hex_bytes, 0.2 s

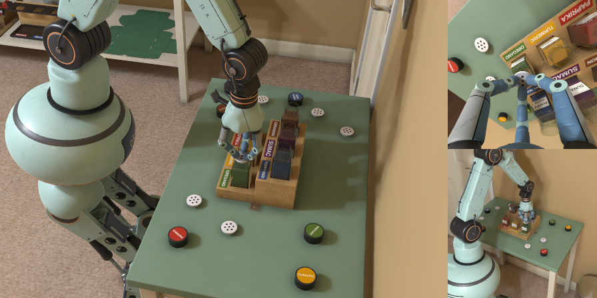R 43 824 902, 1 100 0, 97 -1 25, 14, tips 0 -15 146, 14 8 146, -12 7 146. Base. Camera 954, 0 67 74, 100 0 0

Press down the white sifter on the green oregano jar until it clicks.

80080281C800800800FFF8008737BC7737B37A28817B47A3800800800
